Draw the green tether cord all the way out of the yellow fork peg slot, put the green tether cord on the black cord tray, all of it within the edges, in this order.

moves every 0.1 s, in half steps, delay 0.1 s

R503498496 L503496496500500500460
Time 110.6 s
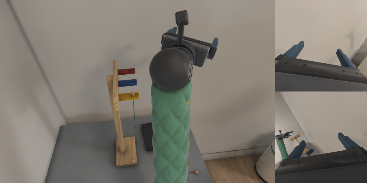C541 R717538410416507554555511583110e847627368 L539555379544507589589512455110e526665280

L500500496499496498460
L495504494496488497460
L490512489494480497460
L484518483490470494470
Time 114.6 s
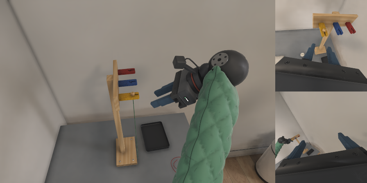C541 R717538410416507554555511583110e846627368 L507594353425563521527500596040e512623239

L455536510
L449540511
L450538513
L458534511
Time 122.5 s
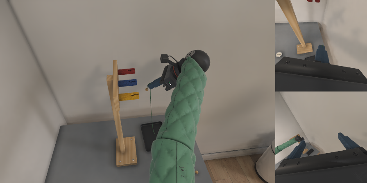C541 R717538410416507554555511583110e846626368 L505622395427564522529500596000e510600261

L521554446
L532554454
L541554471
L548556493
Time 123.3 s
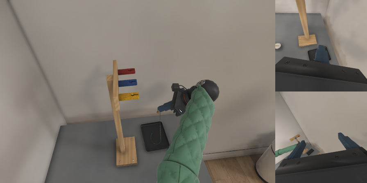C541 R717538410416507554555511583110e847627368 L518647391426564522529500596000e510599264

L497552551e513432577
R502496495 L490556550e516436578
L479552545e518446572
L470552538e519450571
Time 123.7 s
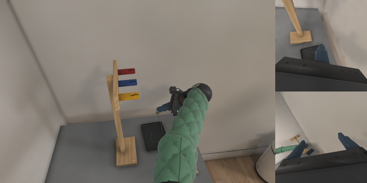C541 R717538410416507554555511583110e846627368 L516658400426564522528500596000e512590274

L460554523e515468555
L457552504501502497500e511478533
L461554478e504492512
L474550459
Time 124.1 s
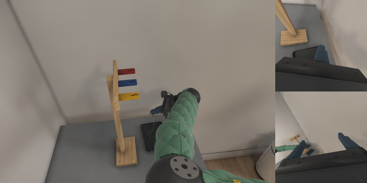C541 R717538410416507554555511583110e846626368 L508671406427565522529500596000e514585282

L487552446500500500500
L499556442
L511556444
L519552450
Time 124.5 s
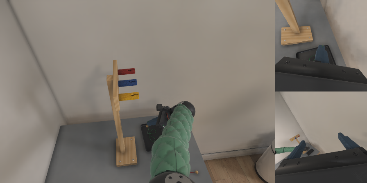C541 R717538410416507555555511583110e847626368 L505683396427565522529500596000e512590275

L528548458
R505498497 L532540474e509480543
L530530493e517458570
L522524507e519456576
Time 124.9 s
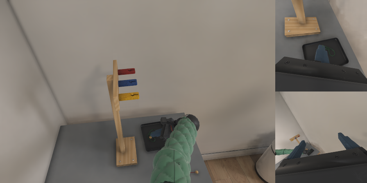C541 R717538410416507554555511583110e847627367 L510694389427565522529500596000e512593274

L515516510e518462565
L506510508e516470552
Le513480543
R502496495
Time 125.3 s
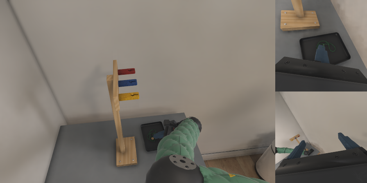C541 R717538410416507554555511583110e846627368 L513699391427565522529500596000e515585285

hold
hold
hold
hold
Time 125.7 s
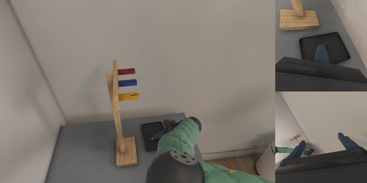C541 R717538410416507555555511583110e847626368 L513699391427565522529500596000e515585285

hold
L499494498
hold
hold
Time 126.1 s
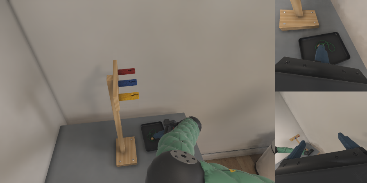C541 R717538410416507554555511583110e847627368 L513698391427565522529500596000e515585285

hold
L501496497
hold
hold
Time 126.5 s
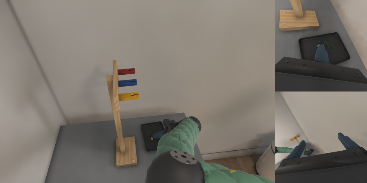C541 R717538410416507554555511583110e846627368 L512698391427565522529500596000e515585285

hold
hold
hold
hold
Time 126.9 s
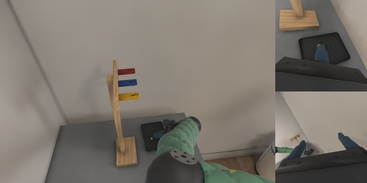C541 R717538410416507554555511583110e846627368 L512699391427565522529500596000e515585285

hold
hold
L501494497500500500540
L501494497500500500540
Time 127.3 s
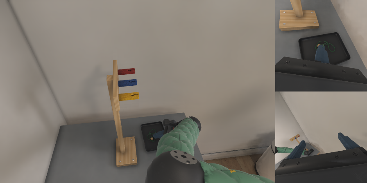C541 R717538410416507554555511583110e846627368 L512699391427565522529500596000e515585285

L501496497500500500540
L501496497500500500537
hold
hold
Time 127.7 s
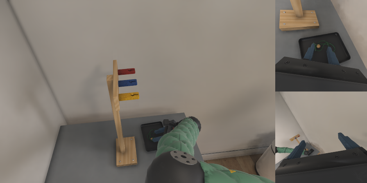C541 R717538410416507554555511583110e846627368 L512699391428565522529500596045e515585285

L503494496
L509486495
L515476494
L522462491
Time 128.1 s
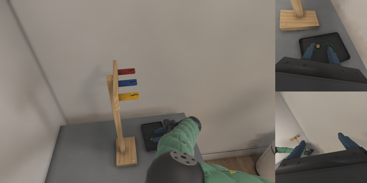C541 R717538410416507554555511583110e846627368 L513698391428565522529500596045e515585284

L526450489
L532434488
L535422489
L534416487
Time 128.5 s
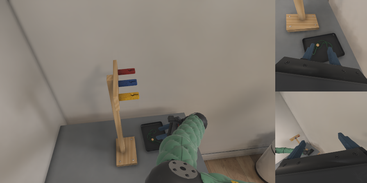C541 R717538410416507554555511583110e847627368 L519686389428566522529500596045e513585276

L527418488
L522430491
L515450494
L509470495
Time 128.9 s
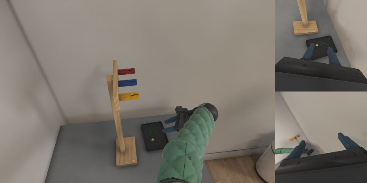C541 R717538410416507554555511583110e846627368 L524673387428566522529500596045e512586271

hold
hold
hold
hold
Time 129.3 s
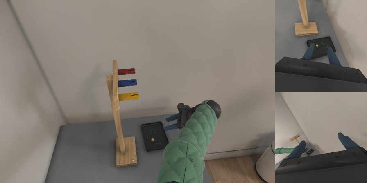C541 R717538410416507554555511583110e846627368 L525670387428566522529500596045e512586270

hold
hold
hold
hold
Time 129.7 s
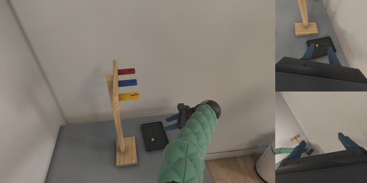C541 R717538410416507554555511583110e846627368 L525670387428565522529500596045e512586270

hold
hold
hold
hold
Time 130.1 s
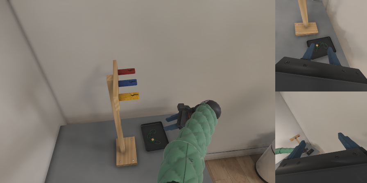C541 R717538410416507554555511583110e846627368 L525670387428565522529500596045e512586270

done
